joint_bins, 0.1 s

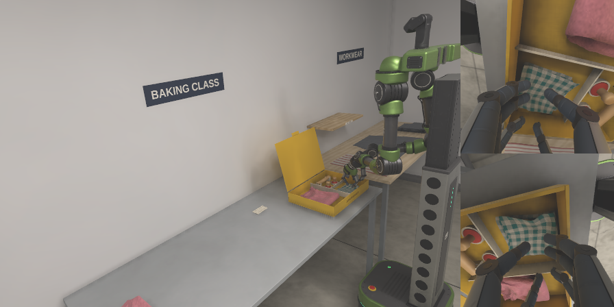R joints -19 -20 101 -14 -39 -143, 396 -109 91, 7 19 -98, -99 12 -5, 20, tips 0 -19 146, 12 18 147, -12 18 146. L joints -42 -10 93 -34 -51 -111, 393 -15 89, 7 -19 -98, 99 15 4, 21, tips 0 20 145, 12 -19 147, -12 -18 146. Torso joints 819. Base. Camera -526 1801 1040, 72 -61 -32, -67 -73 -10

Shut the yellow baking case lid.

128 125 136 127 125 128 41 128 128 128 128 128 128 128 128 128 127 126 136 128 123 126 42 128 128 128 128 128 128 128 128 128 128 128 128 128
